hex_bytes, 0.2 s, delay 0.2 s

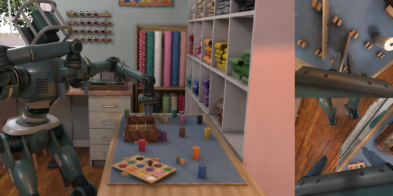R -309 293 1342, 0 100 0, 66 0 75, 110. L 13 520 1850, 0 100 0, -92 0 -40, 20. Base. Camera 560, 0 22 98, 100 -1 0

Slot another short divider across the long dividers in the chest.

8008008008008008000008017FD807800800800D13800800800
